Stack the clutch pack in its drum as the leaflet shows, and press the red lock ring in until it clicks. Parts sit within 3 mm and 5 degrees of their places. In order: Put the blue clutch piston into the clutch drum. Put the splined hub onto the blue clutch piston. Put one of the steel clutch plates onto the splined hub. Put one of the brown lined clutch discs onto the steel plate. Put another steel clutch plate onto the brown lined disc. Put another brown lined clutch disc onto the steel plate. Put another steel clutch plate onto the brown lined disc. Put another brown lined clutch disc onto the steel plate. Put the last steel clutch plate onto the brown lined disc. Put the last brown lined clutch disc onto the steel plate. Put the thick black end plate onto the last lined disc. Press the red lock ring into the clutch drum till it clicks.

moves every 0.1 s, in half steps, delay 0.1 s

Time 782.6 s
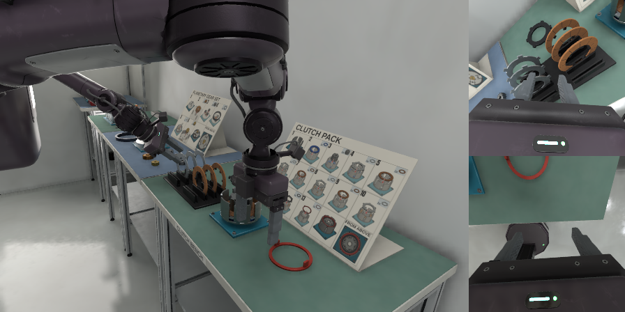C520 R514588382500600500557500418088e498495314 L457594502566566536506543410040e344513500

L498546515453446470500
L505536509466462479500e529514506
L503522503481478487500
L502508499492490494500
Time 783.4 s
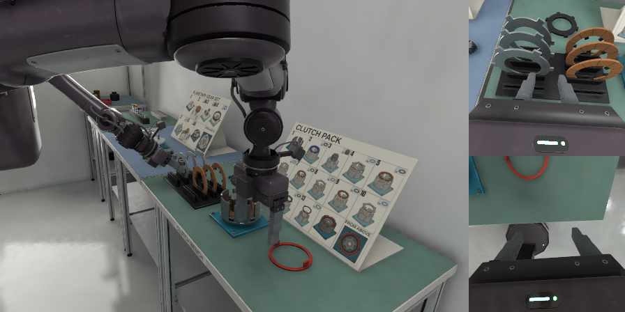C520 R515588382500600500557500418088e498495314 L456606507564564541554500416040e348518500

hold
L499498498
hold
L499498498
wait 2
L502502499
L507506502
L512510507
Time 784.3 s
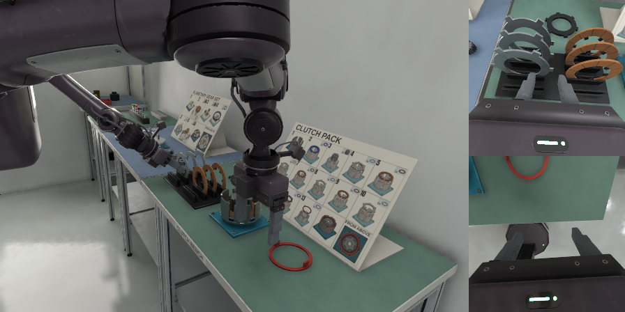C520 R515588382500600500557500418088e498495314 L457606507565564541553500415040e349518500

L516516510
L516518510
L516516510499498498500
L510510505
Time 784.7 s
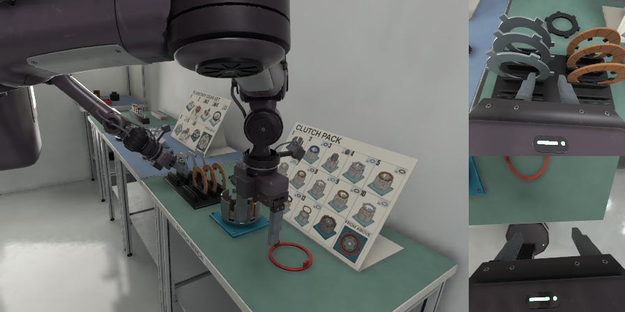C520 R515588382500600500557500418088e498495314 L461609509564564541553500415040e353520500

L505504503500500500500
L502500499
hold
hold
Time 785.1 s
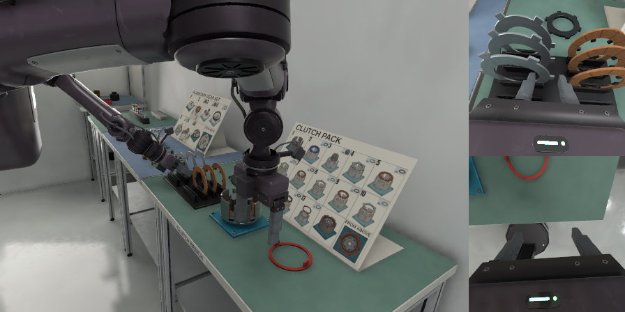C520 R515588382500600500557500418088e498495314 L463611510565564541554500416040e355522501

L498498501500500500460
hold
hold
hold
hold
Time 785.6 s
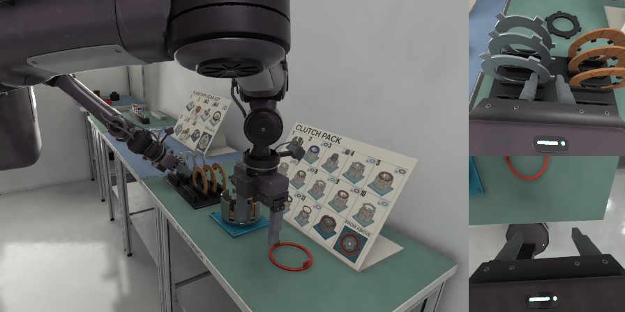C520 R515588382500600500557500418088e498495314 L462611510565564541554500416026e355522501

hold
hold
L498490499
L497478497
L496456495505504503500
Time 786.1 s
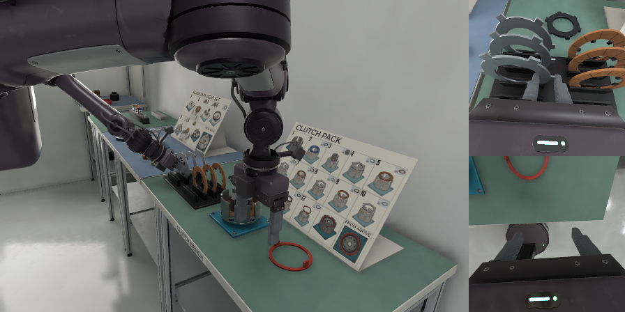C520 R515588382500600500557500418088e498495314 L462610510565564541554500416025e355521501

L493438492511512507500
L488424487523526514500
L486418481536542523500
L494430475549556531500
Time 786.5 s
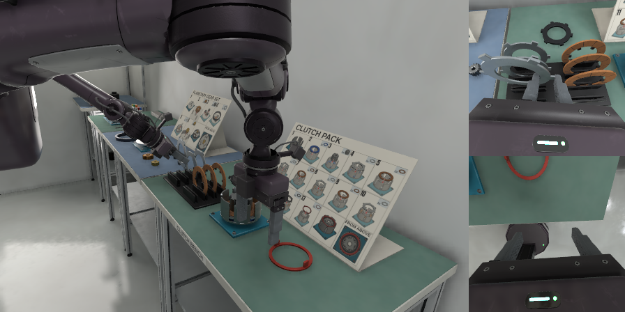C520 R515588382500600500557500418088e498495314 L461596508565565540540515410025e348516500

L506446471557566537500
L521464466560570539500e523484508
L535478462560572540500e546488513
L547486455562572540500e567492515
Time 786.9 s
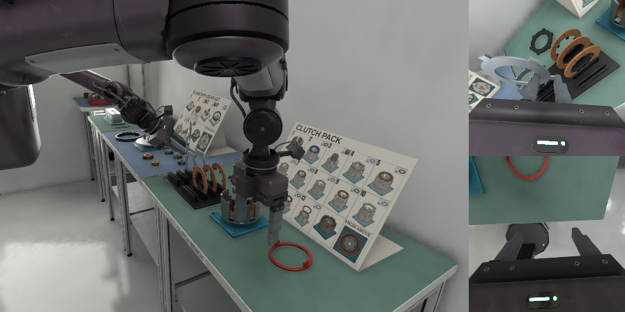C520 R515588382500600500557500418088e498495315 L463586502566567534484557420025e346511500

L555490448562572540500e588492514
L565496439561572538500e607488510
L571500431561572538500e625484500
L573502430561570538500e634482487
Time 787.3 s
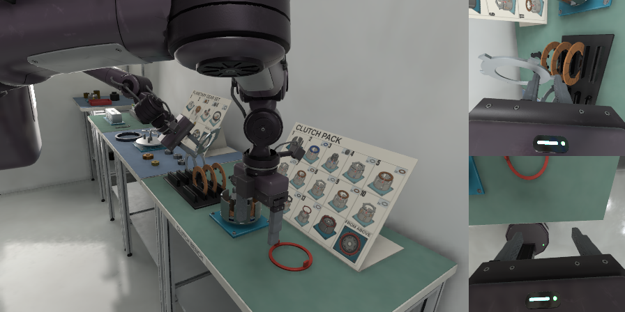C520 R515588382500600500557500418088e498495315 L477585490563571530432570478025e365509503

L571506431561570538500e636476474
L570512433560570539500
L565522439557568537500
L558534443553562532500
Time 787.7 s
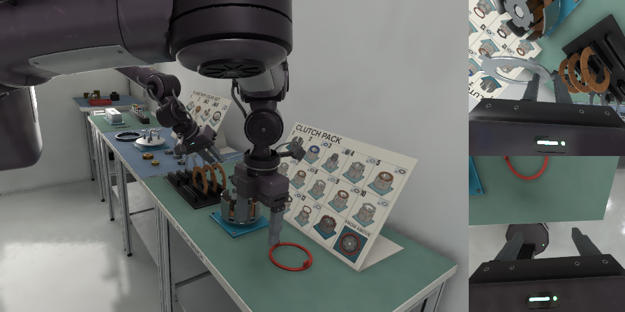C520 R515588382500600500557500418088e498495314 L493588475558575532422540548025e394504497

L550540450548556527500
L535538464536544523500
L522530477523528514500
L509520487511514507500
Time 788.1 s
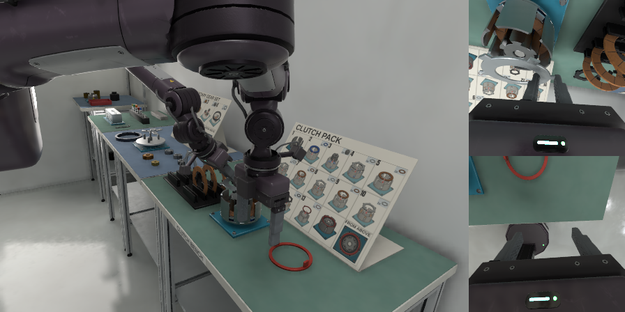C520 R515588382500600500557500418088e498495314 L504597465555576535443503582025e414503484

L499512496502506501500
hold
hold
hold
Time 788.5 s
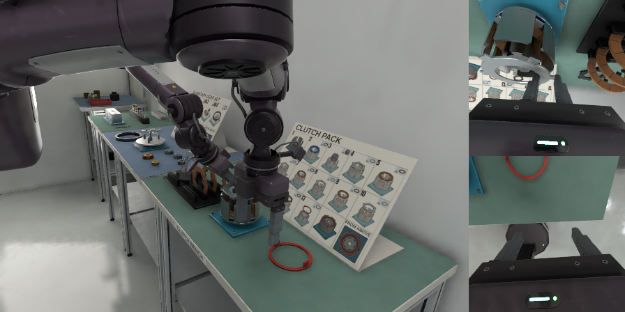C520 R515588382500600500557500418088e498495314 L505600464555576535447500585025e417505482

hold
L498502499500500500500
L498506501
L498510501501498502500
L498512499
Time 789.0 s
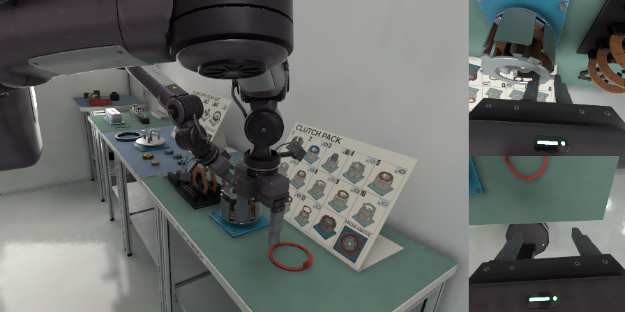C520 R515588382500600500557500418088e498495314 L505600464555576535446500584025e418505482

L496510499
L496506501
hold
hold
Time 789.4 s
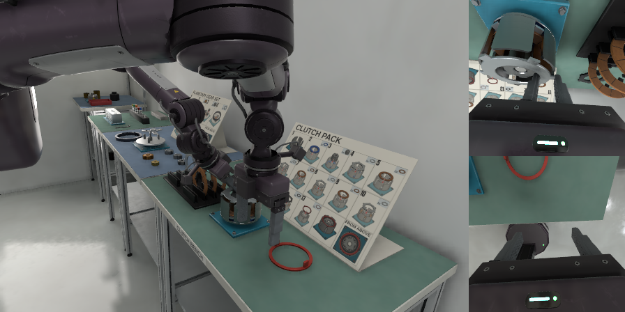C520 R515588382500600500557500418088e498495314 L505603464554576536446499584025e419507481

hold
hold
hold
L494498502
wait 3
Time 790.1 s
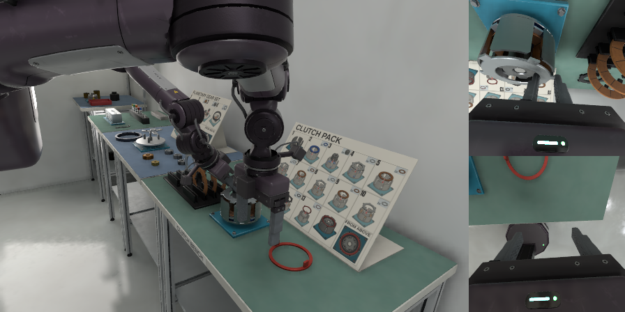C520 R515588382500600500557500418088e498495314 L505603464554576536446499584025e418507481

L496498501500500500512
hold
hold
hold
hold
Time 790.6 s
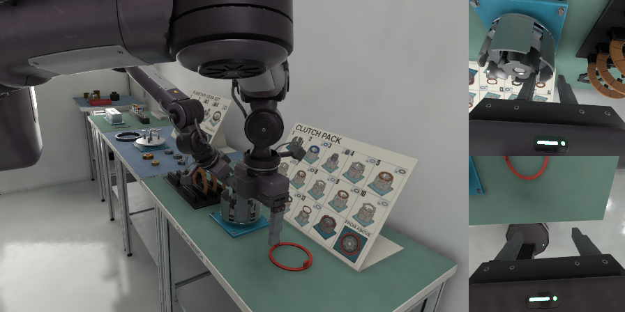C520 R515588382500600500557500418088e498495314 L505603465554576536446499584037e418507481

hold
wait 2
L494488500494492495503e499498502
L490478501484482490500e488494510
L485468505471468481500
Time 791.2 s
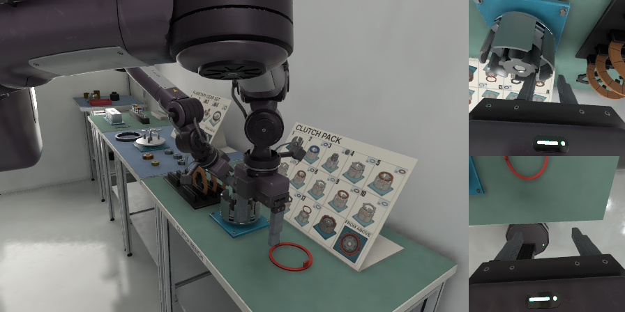C520 R515588382500600500557500418088e498495314 L504602464554576536442503582037e418506481

L475462507460452472500
L464464511450440467500
L458468513443432463500
L452476514440430460500
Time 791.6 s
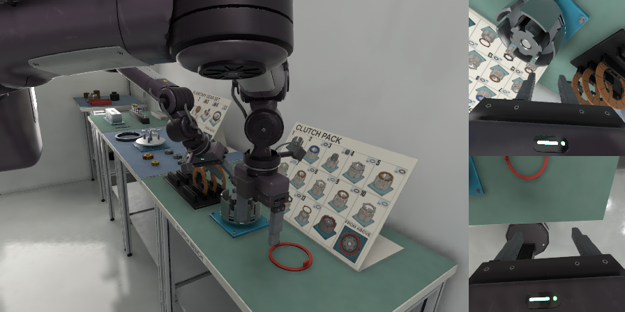C520 R515588382500600500557500418088e498495314 L498594466557575532421540546040e408508489

L448484515440428460500e423532536
L444490517440428461500e421532530
L442496515440430460500e416532521
L443502517440428460500
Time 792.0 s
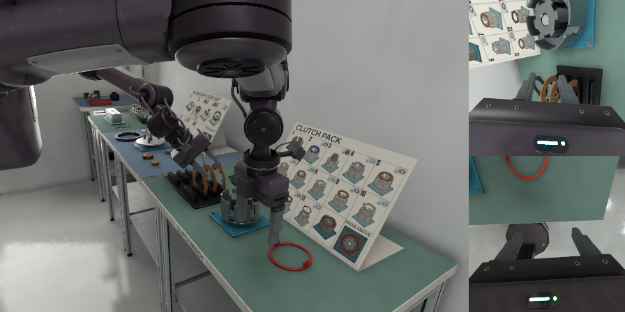C520 R515588382500600500557500418088e498495314 L487591470562572531432569476040e390516498

L447504518440428460500
L456510515440430461500
L464518513440430461500
L474528510442430459500e467528493
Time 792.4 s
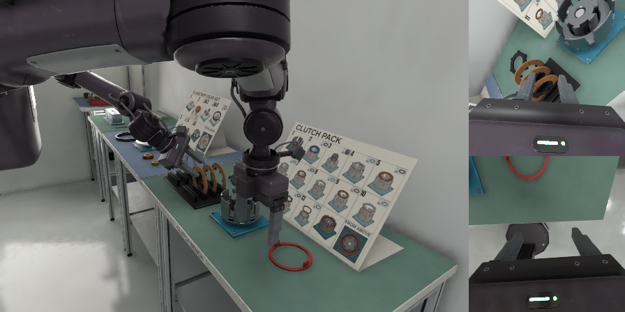C520 R515588382500600500557500418088e498495314 L476593474566568534483557419040e372523501

L484538511442430461500e483530493
L497544511448438465500e498536488
L505546509455448469500
L504536507468462478500
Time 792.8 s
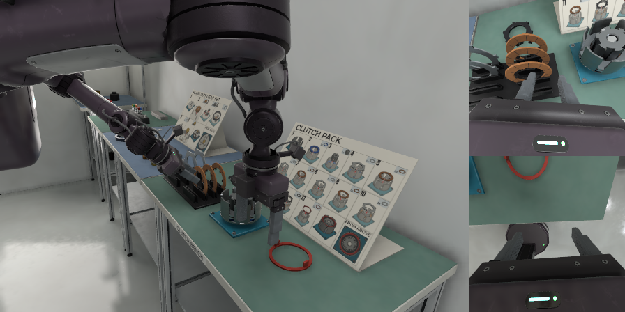C520 R515588382500600500557500418088e498495314 L474602477565565539539515409040e367530499

L503522503481478487500
L501510502492490494500
hold
hold
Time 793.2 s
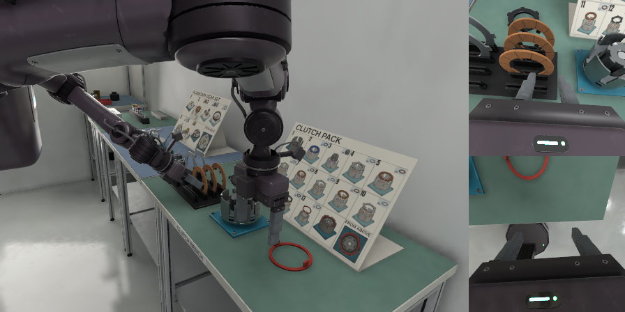C520 R515588382500600500557500418088e498495314 L475607478564565541554500416040e368535497

hold
hold
L499498498
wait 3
L502502501
L506506505
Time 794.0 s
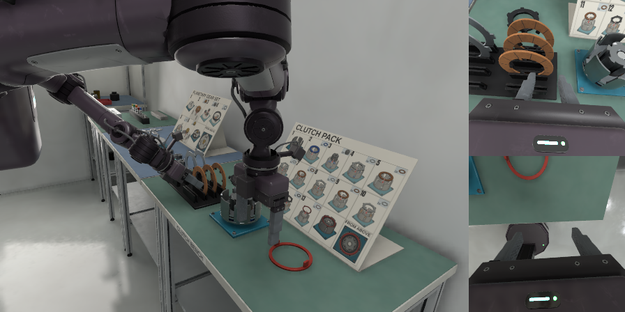C520 R515588382500600500557500418088e498495314 L475607478564565541553500416040e368535497

L511512507
L515516508
L516518510
L514516511
